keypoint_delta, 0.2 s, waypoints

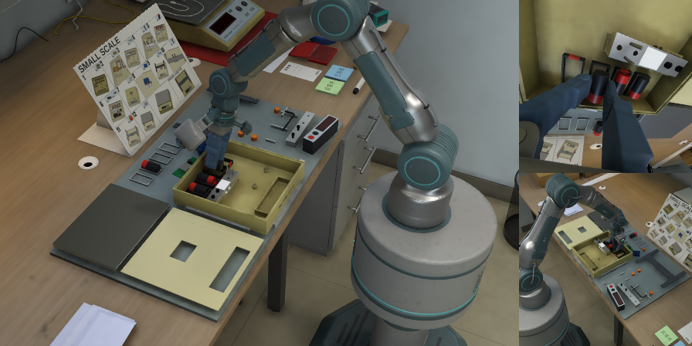R -120 1190 1394, -20 97 -14, -40 -21 -89, 23. Base. Camera 1259, 1 66 75, 100 -1 0

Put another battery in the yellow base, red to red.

R501509500489496478508505519
